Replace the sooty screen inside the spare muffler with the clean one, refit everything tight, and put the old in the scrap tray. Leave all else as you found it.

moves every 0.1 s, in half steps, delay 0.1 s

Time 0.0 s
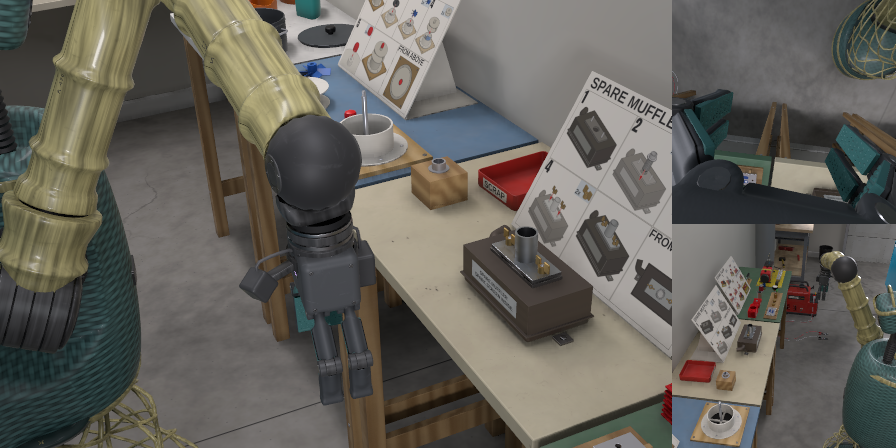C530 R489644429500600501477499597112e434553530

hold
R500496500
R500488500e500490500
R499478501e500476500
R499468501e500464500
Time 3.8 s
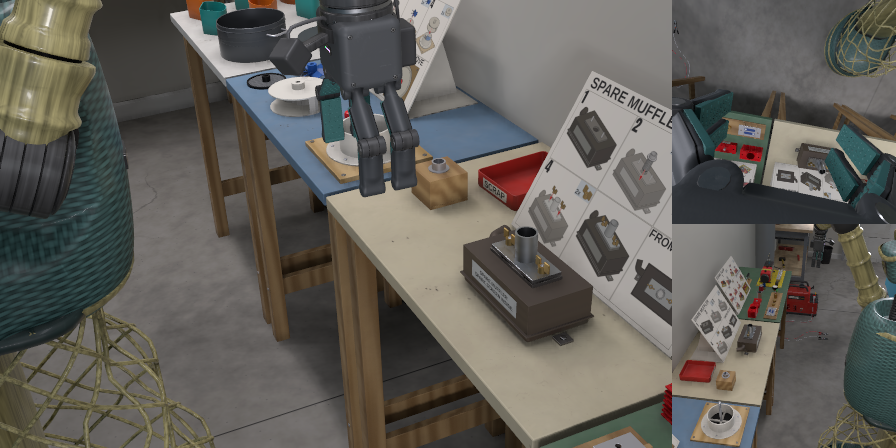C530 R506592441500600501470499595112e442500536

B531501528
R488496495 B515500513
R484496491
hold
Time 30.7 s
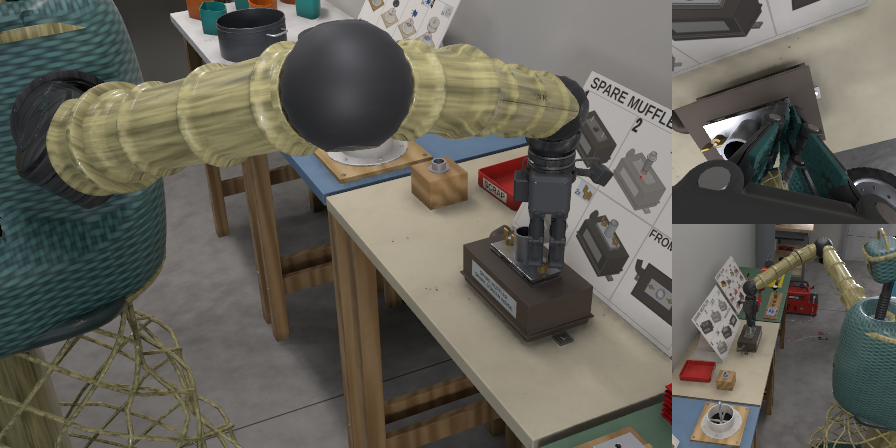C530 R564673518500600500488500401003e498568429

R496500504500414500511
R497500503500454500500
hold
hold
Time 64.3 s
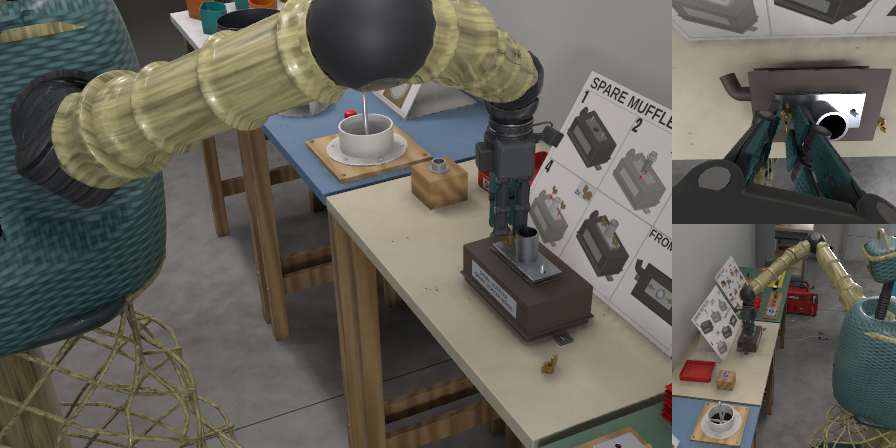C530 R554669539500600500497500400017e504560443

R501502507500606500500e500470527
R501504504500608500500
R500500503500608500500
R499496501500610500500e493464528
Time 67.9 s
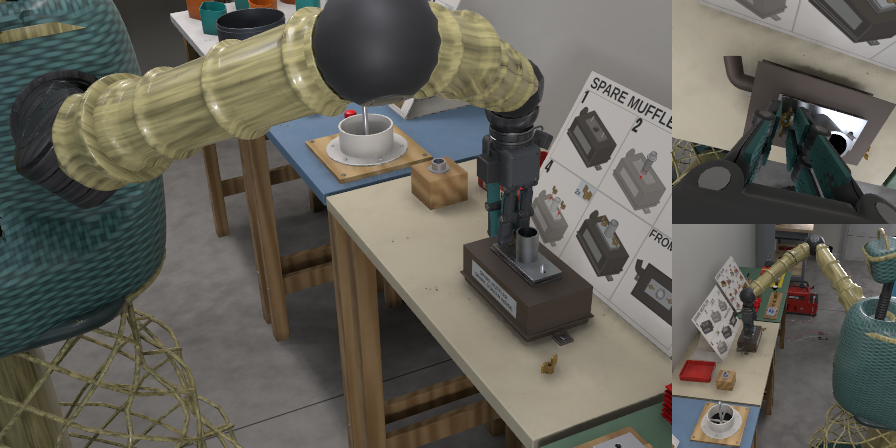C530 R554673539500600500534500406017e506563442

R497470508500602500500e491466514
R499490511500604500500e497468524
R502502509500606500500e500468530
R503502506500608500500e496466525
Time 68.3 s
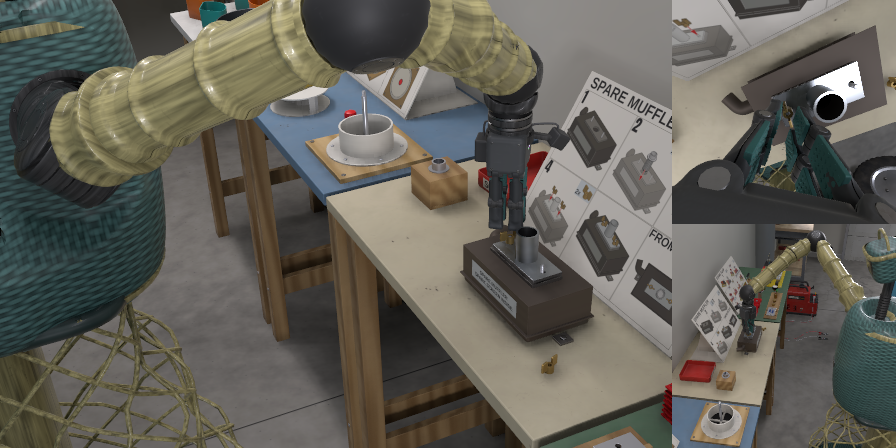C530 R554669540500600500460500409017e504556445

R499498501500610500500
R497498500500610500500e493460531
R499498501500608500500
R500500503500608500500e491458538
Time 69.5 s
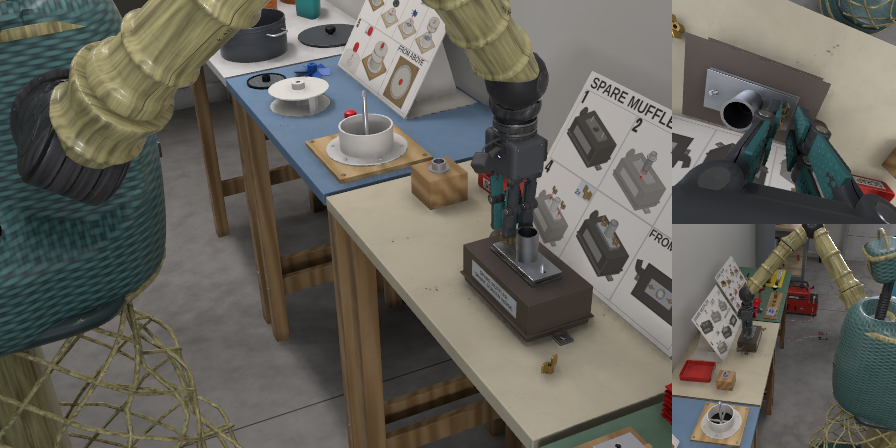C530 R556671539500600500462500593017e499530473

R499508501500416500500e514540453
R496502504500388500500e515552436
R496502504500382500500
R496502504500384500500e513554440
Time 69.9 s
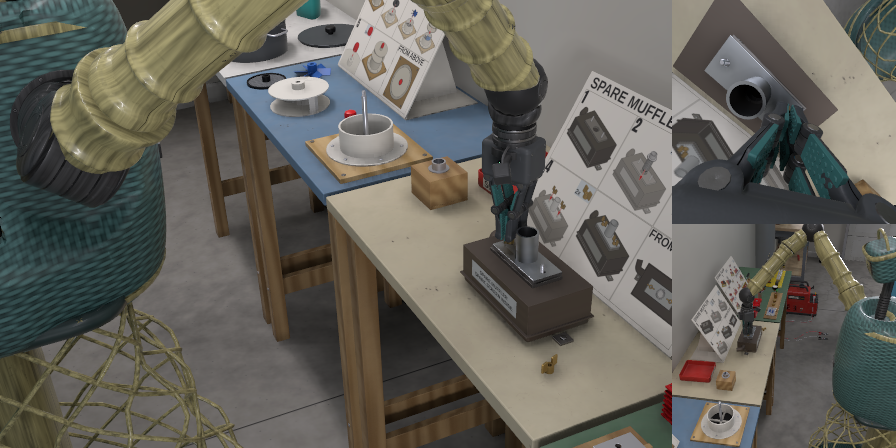C530 R556673539500600500417500555003e501537466

R496502504500386500500
R497502503500386500500e511550452
R496502501500388500500
R496502501500388500500e508544464
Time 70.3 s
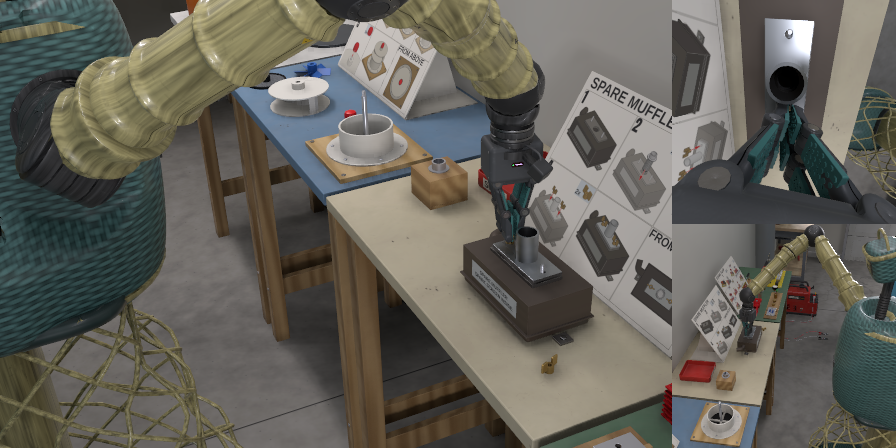C530 R555673539500600500403500476003e503547455

R496502501499388501500
R497502500499388501500e506542468
R497502500500390500500
R497502500500392500500
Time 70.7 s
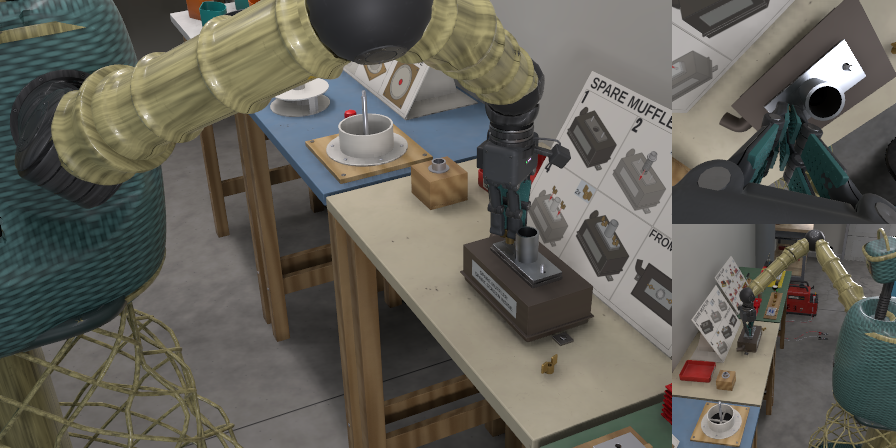C530 R555673539500600499451499413003e505555448

R497502500500392500500e506534476
R500502500500392500500
R500502500501412501511
R499502501500452500500
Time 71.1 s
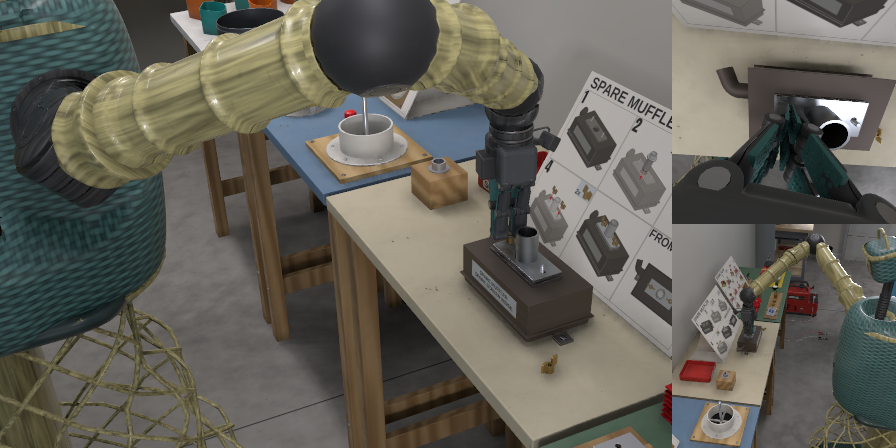C530 R554673539500600500525500403003e505561443

hold
hold
hold
hold
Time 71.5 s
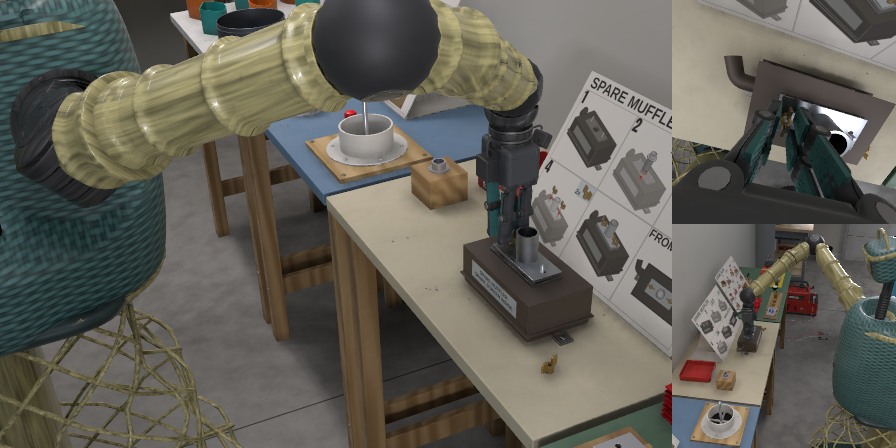C530 R554673539500600499537499407017e506562443

hold
hold
R498482504500544500500e494492500
R497468505500586500500
R498472507501604499500
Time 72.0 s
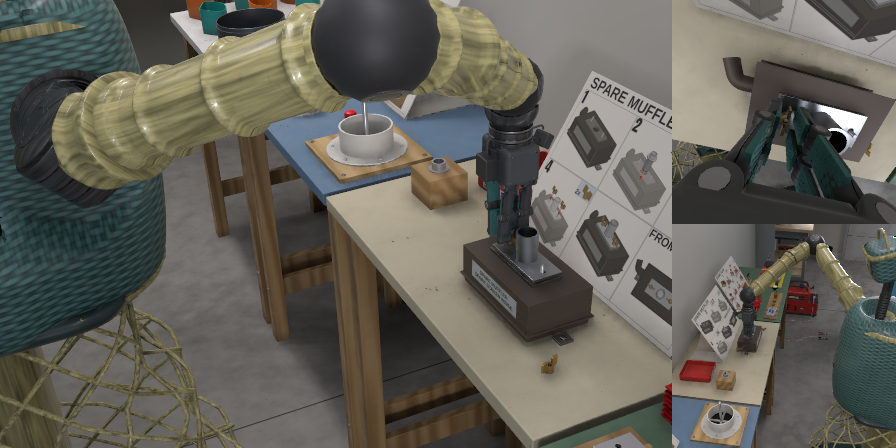C530 R554672539500600500526500403017e505562442

R501490510501604499500e497466524
R501500510500606500500e501470528
R503502506501608501500e497468530
R500500500501608501500
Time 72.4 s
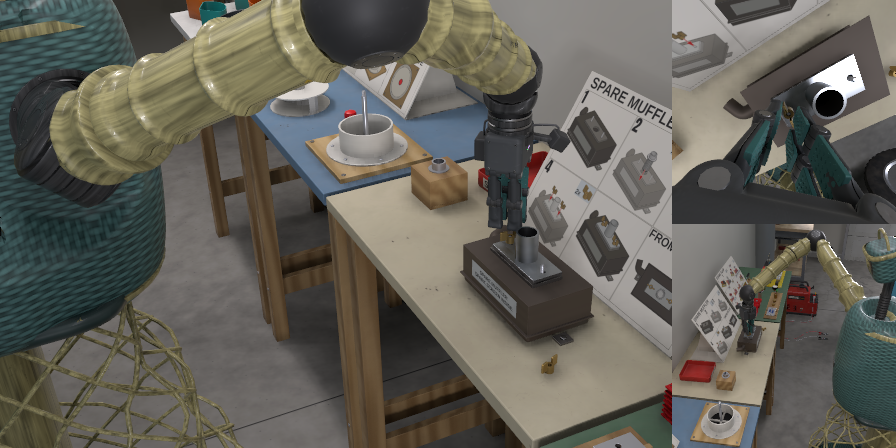C530 R554669541500600500450500413017e504555447

R497498500500610500500e493462531
R497496503500610500500
R500500503500608500500e492458539
R501500501500608500500
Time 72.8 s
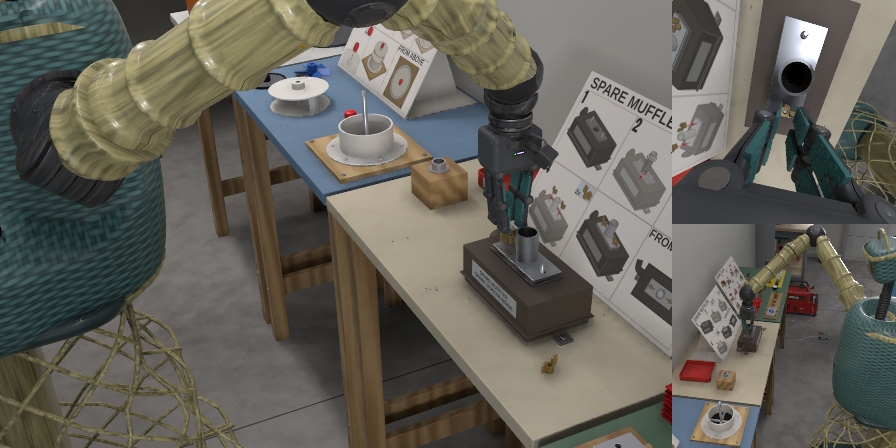C530 R554669541500600500403500477017e502546454

R501498499500612500500e489454548
R504496496500614500500
R506502495500616500500e488454556
R506508495500616500500e491456565
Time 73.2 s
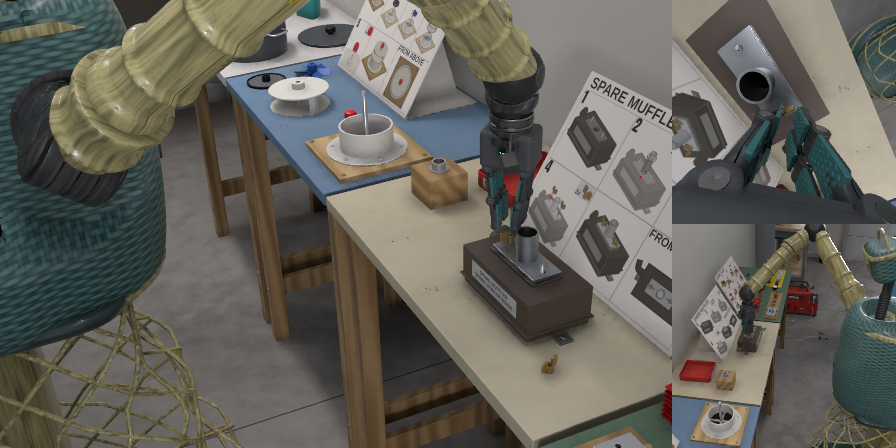C530 R555669540500600500417500556017e500536464

R503516497500584500500
R500522500500534500483
R497518500500472500500
R497508500500416500500e516542448
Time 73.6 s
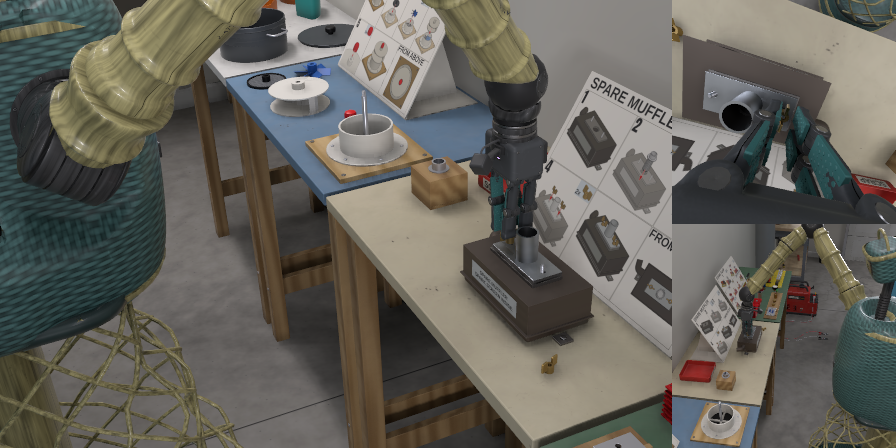C530 R556672540500600500462500593017e499530474

R497500503500388500500e517554432
R496500504500382500500
R496500504500384500500e513554443
R494500503500388500500
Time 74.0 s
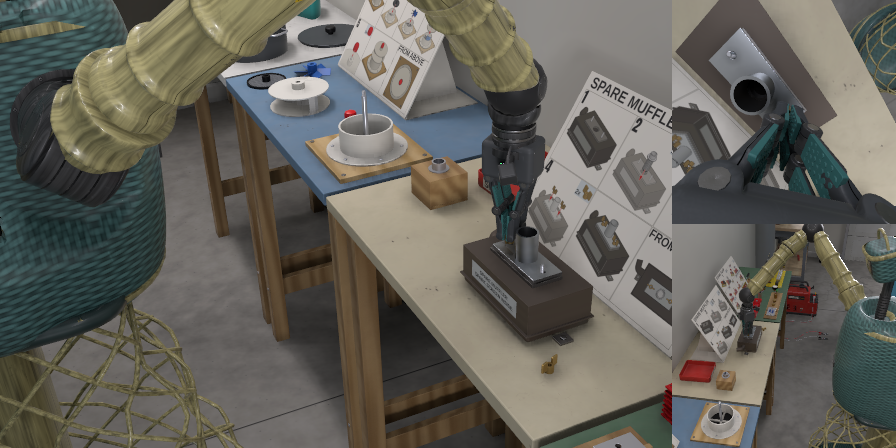C530 R556673539500600500411500545003e502539463

R496500501500388500500e510548454
R496500501499388501500
R496500501499390501500e509546462
R497500500500390500500
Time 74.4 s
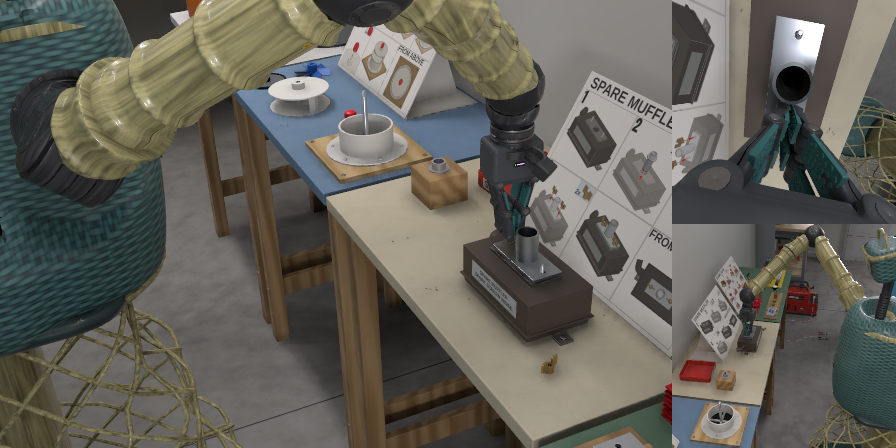C530 R555673540500600500406500465003e504549453

R497502500500390500500
R497502500500392500500e504536472
R499502499500394500500
R499502499501394499500e501534475
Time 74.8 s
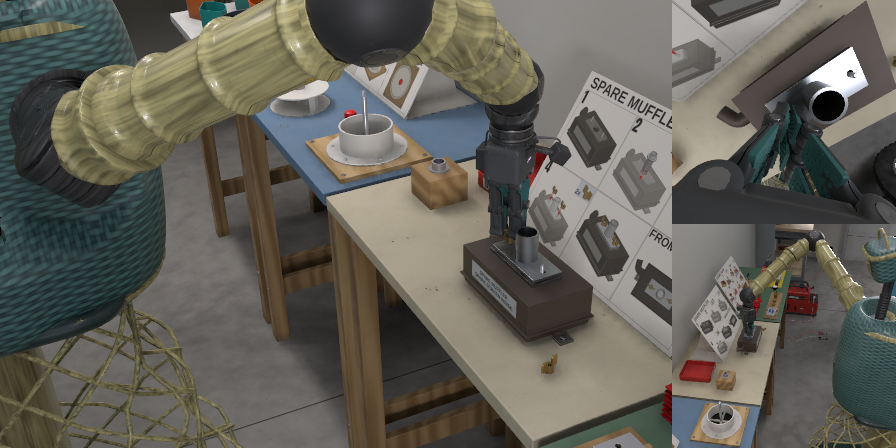C530 R554673539500600500460499408003e505557447

R500502500500394500500
R500502500500414500511e504526483
R500502503500454500500
hold
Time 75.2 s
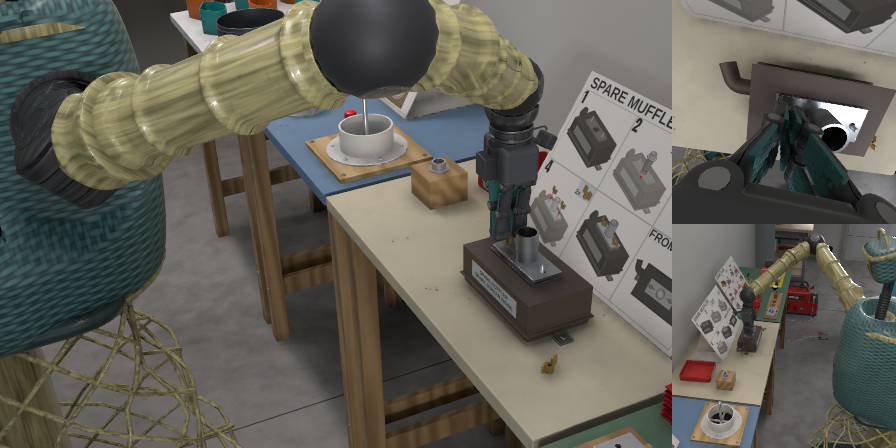C530 R554673539500600500532500405011e505562442

hold
hold
R500498500
hold
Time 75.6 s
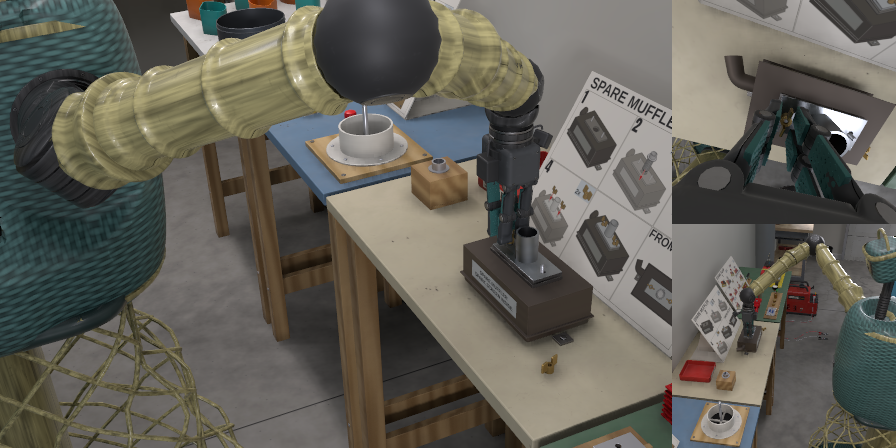C530 R554673539500600500537500407017e506563442

hold
hold
R497482503500544500500
R497466505500586500500e488470508
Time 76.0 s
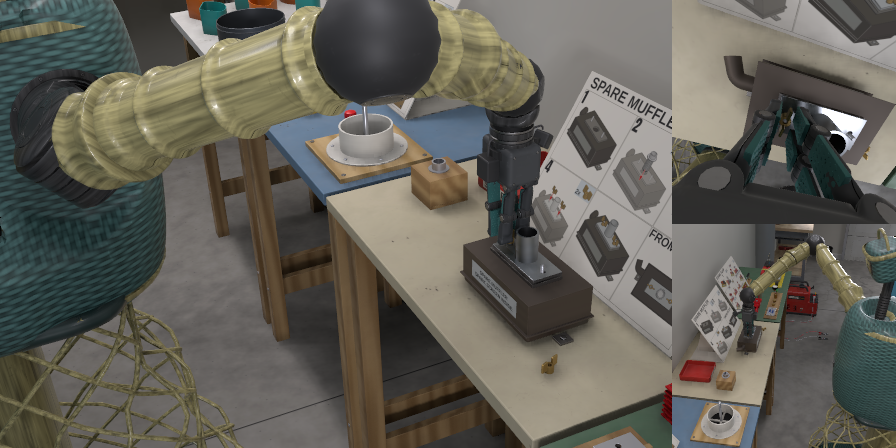C530 R554673539500600500534500406017e506563442

R497472508500604500500
R499490511500606500500
R502500509500606500500e498466531
R503502506500606500500e496468525
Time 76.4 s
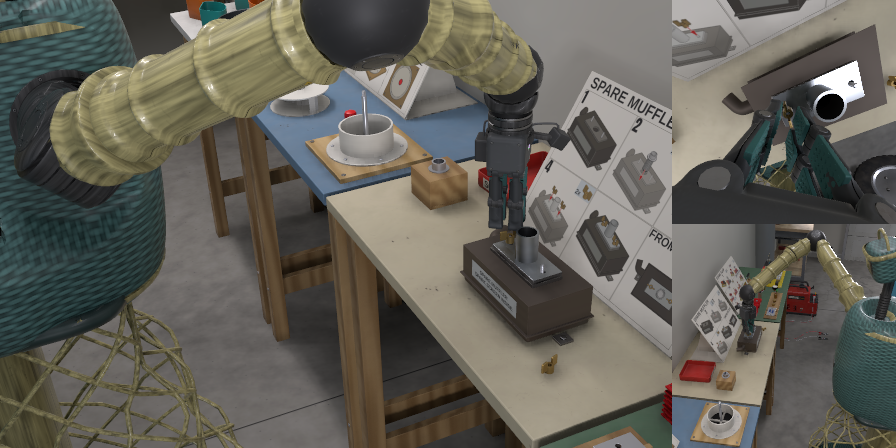C530 R554668540500600500459500409017e504556446

R499500501500608500500
R499498501500610500500e493460531
R499498501500610500500
R500500500500610500500e491458538
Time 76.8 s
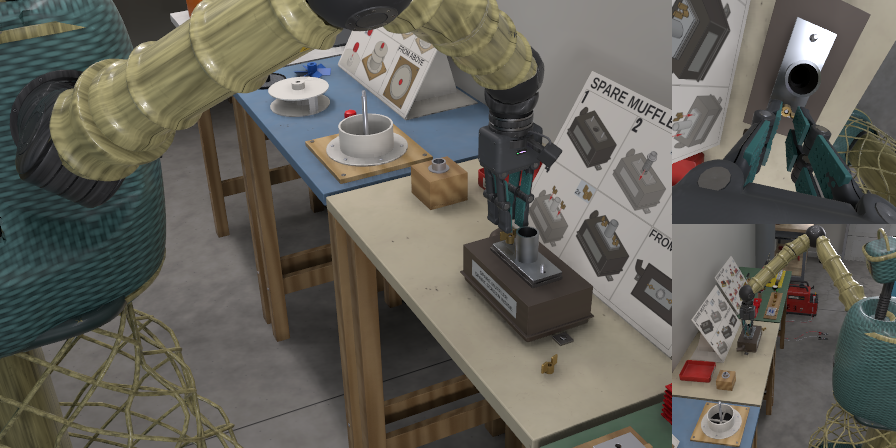C530 R554669541500600500406500467017e503548452

R500498500500610500500
R501498499500610500500e489456545
R503498497500612500500
R504504496500616500500e488454559
